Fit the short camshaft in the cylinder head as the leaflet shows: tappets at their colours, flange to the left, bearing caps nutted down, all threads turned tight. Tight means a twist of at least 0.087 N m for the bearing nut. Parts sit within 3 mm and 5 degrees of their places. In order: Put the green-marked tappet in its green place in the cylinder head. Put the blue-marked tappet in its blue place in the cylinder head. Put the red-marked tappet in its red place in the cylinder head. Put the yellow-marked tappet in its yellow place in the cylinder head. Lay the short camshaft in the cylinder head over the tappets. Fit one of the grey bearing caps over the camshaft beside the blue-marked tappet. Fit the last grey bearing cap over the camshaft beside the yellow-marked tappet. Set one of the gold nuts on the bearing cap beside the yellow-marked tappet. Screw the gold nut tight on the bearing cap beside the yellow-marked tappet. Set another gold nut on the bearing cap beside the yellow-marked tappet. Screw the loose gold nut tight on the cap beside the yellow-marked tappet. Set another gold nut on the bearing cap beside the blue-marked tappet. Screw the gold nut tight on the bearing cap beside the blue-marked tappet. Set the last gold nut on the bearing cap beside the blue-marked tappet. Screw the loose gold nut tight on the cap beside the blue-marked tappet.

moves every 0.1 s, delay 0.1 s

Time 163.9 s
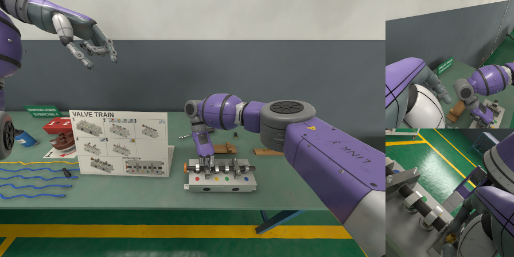C543 R515618328501600496525495403009t518530606i518564608m507544574r490540566e551549304 L445523337549577459436500423025t515481625i515425625m506457574r490460566e403541289 E500542

Rt500502500i500498500
Rt499505500i500495500
hold
Ri501495500
Rt500502500i500495500
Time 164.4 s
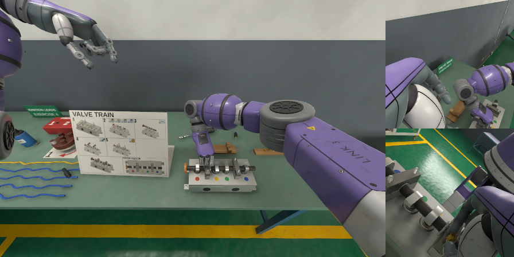C543 R515618328502600496525496403003t517534607i518560608m507544574r490540566e551549305 L445523337549577459436500423025t515481625i515425625m506457574r490460566e403541289 E500542

Ri500495500
Rt500502500i500499500
Rt501499499i501498499
Rt501503497i501495496m500500498r500500498
Rt501507496i502491495m500500497r500500497
R500500500500501500500t501507496m500500497
R500500500500508500500t501508497i502491496m500500497r500500497
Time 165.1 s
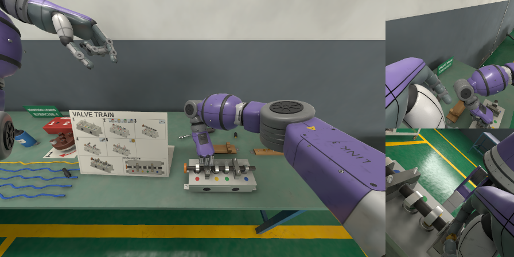C543 R515618328502600496525496403000t518536605i519556607m507544572r490540564e551549305 L445523337549577459436500423025t515481625i515425625m506457574r490460566e403541289 E500542

R500500501500518500500m500500497r500500497
R500500501500530500500m500500497e519501499
R500500502500540500500t501508496i500491495m500500497r500501497
R501500502500546500500m500500497
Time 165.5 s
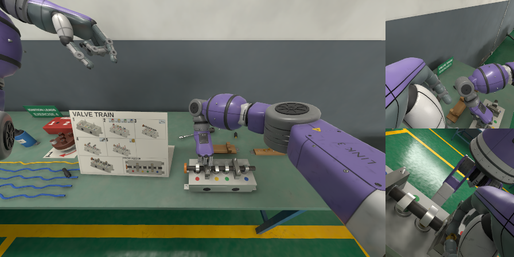C543 R515618328501600496502496400000t517536606i521555608m507544569r490540561e555549304 L445523337549577459436500423025t515481625i515425625m506457574r490460566e403541289 E500542

R501500502500550501500e547501490
R501500501500551501500m500500497r500501498
R501500501500551501500
R501500501500552501500e551497479
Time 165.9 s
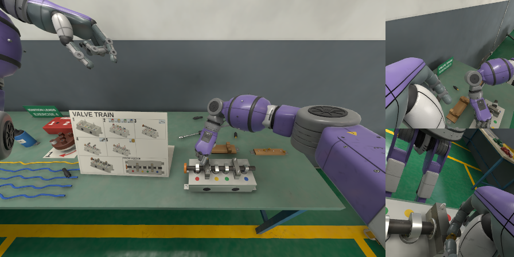C543 R515618329498600497440496420000t517536606i519555608m507544565r490541558e573550300 L445523337549577459436500423025t515481625i515425625m506457574r490460566e403541289 E500542

R501500501500551500500m500501498r500501499
R502500501500550500500
R502500501500549501500e533483481
R501500500501540501500
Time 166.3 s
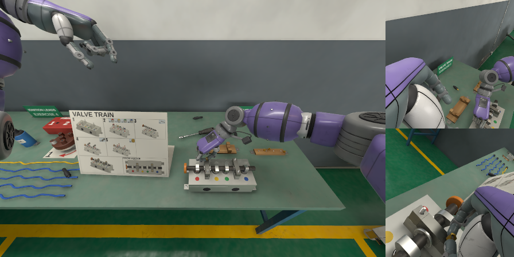C543 R515618329497600499402497480000t517536606i519555608m507545563r490543556e591547292 L445523337549577459436500423025t515481625i515425625m506457574r490460566e403541289 E500542

R501499500501530501500e511475496
R501500500500522501500
R501500500500520500500e498474504
R501500499500520500500
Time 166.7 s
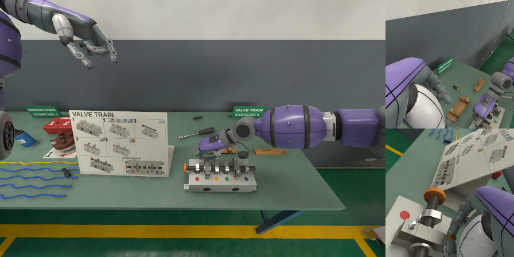C543 R515618329496600501403496526000t517536606i519555608m507545562r490543556e597538289 L445523337549577459436500423025t515481625i515425625m506457574r490460566e403541289 E500542

R501500498500522500500
R500500498499523500500
R501500499500524500500
R501500500500525500500
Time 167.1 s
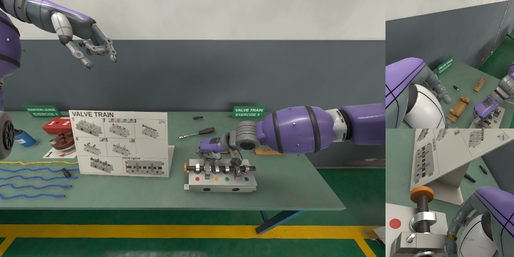C543 R516618329497600502415496553000t517536606i519555608m507545562r490543556e598536288 L445523337549577459436500423025t515481625i515425625m506457574r490460566e403540289 E500542

R501500499500533500500e502528493
R501500499500542500500
R501500499501549500500
R501500499501552499500e473528514
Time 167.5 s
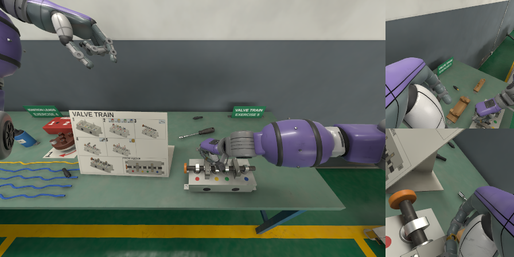C543 R516618329497600503439496579000t517536606i519555608m507545562r490543556e599547286 L445523337549577459436500423025t515481625i515425625m506457574r490460566e403540289 E500542

R500500499501552499500
R500500499500552499500t503508497e457523519
R500500498500551499500
R499500498500548499500
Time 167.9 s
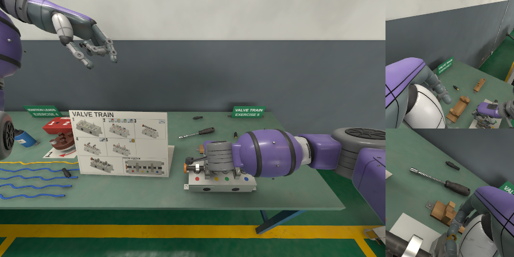C543 R516618329500600505515495599000t517536606i519555608m507545562r490543556e586557292 L445523337548577459436500423025t515481625i515425625m506457574r490460566e403541289 E500542

R499500498500541499500e461517510
R499500498499532499500e470504510
R499500499499519499500
hold
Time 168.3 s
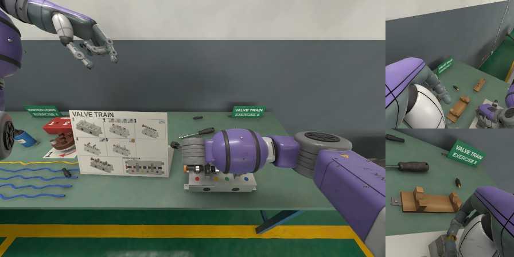C543 R516618328502600504566495575000t517536606i519555608m507545562r490543556e572563296 L445523337548577459436500423025t515481625i515425625m506457574r490460566e403541289 E500542

R499500499499502499500
hold
hold
hold
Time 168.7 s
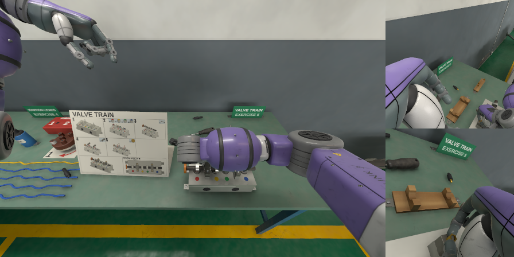C543 R516618328503600504571495570000t517536606i519555608m507545562r490543556e570564297 L445523337548577459436500423025t515481625i515425625m506457574r490460566e403541289 E500542

Re499508497
Rt503508496i501492495e500512495
R499500499499499500500t501504498i500496498
R499500499499496500500t500499500i501500500e502506496
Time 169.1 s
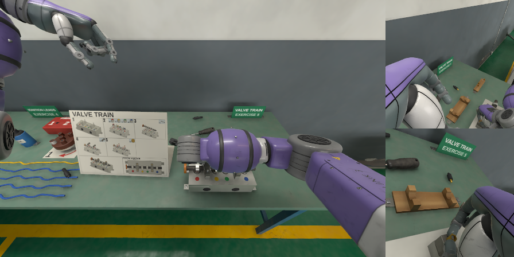C543 R516618328503600504571495570000t518536606i519555608m507545562r490543556e570566296 L445523337549577459436500423025t515481625i515425625m506457574r490460566e403541289 E500542

R500500500499490499500i501501500
R500500500499483499500t500498500i500501499
R500500500499472500500t500497501i499502499
R501500500499462500500t500496500i499503499
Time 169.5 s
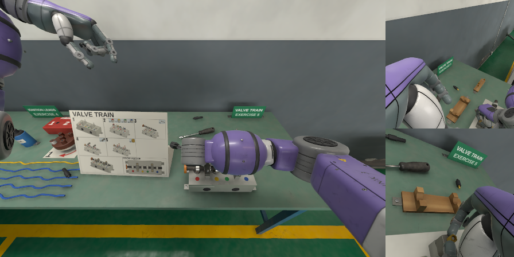C543 R516618329503600504557495582002t517534606i519558608m507545562r490543556e573566294 L445523337549577459436500423025t515481625i515425625m506457574r490460566e403541289 E500542

R501500500500456500500t500495500i499507500m500499505r500498504e541479489
R501500501500452500500t500498500m500499506r500499505
R500500501499450501500i499504500m500501507r500499505
R500500501499450501500m500500506r500499505e537475482
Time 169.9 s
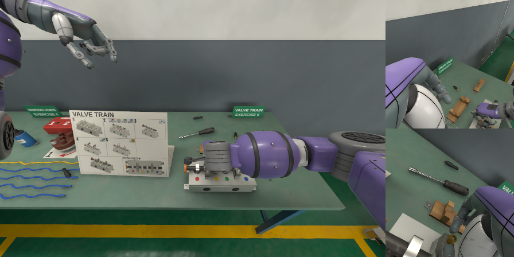C543 R516618329501600505498495600010t517529607i518564608m507544567r490541560e588559290 L445523337549577459436500423025t515481625i515425625m506457574r490460566e403541289 E500542

R500500501499450501500m500500505r500499505
R501500501499450500500i500499500m500499504
R500500501500457501500e509470500
R500499502500466502500
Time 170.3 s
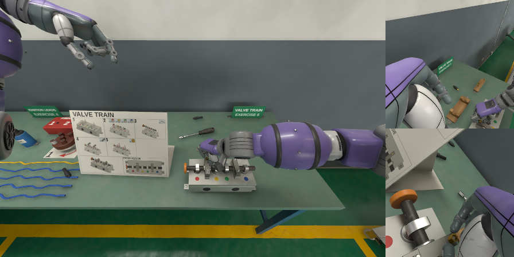C543 R516618329499600503434497575009t517530607i518564608m507544573r490540566e599549285 L445523337549577459436500423025t515481625i515425625m506457574r490460566e403541289 E500542

R500500501499471501500
R500499501499473500500
R500499502500475500500e489482510
R499499503501477500500e496506503
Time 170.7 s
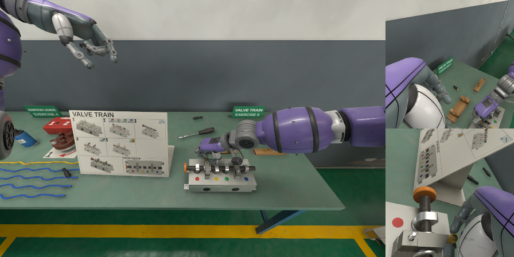C543 R516618329497600502409496542009t517530607i518564608m507543574r490540566e598536289 L445523337549577459436500423025t515481625i515425625m506457574r490460566e403541289 E500542

R499501500500477500500e501526497
R500500499499476500500e501532496
R499500499499470501500e493532500
R498501499500460500500
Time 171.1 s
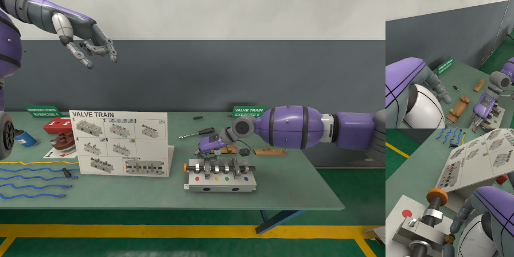C543 R515618330496600501401496515009t517530607i518564608m507543574r490540566e597542289 L445523337549577459436500423025t515481625i515425625m506457574r490460566e403541289 E500542

R498500500500452500500
R498500500500448500500
R499500499500448500500e454506523
R499500499500449500500
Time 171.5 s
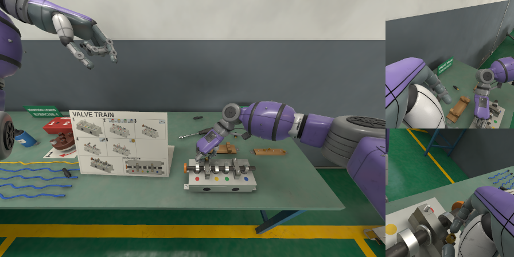C543 R515618329496600497415495447009t517530607i518564608m507543574r490540566e586551294 L445523337548577459436500423025t515481625i515425625m506457574r490460566e403541289 E500542

R499500499500450500500
R499501499500450499500e448494517
R500501499501451499500
R501500500501452499500e457491509
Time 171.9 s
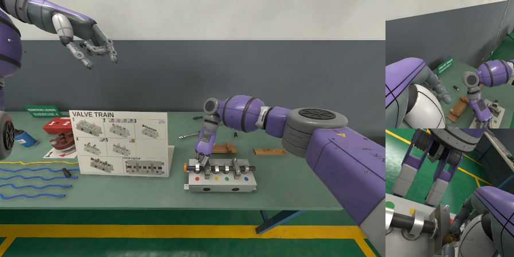C543 R514618328497600495461494408009t517530607i518564608m507543574r490540566e566552302 L445523337548577459436500423025t515481625i515425625m506457574r490460566e403541289 E500542

R501500500501459499500
R501501500501468498500
R501501500501479499500
hold
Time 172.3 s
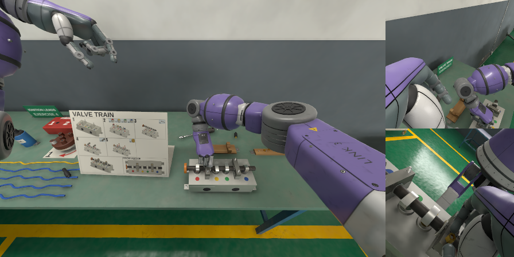C543 R514618328501600495521495402009t517530607i518564608m507543574r490540566e552549304 L445523337549577459436500423025t515481625i515425625m506457574r490460566e403541289 E500542

hold
hold
Rt500505500i500495500
hold
Ri500495500
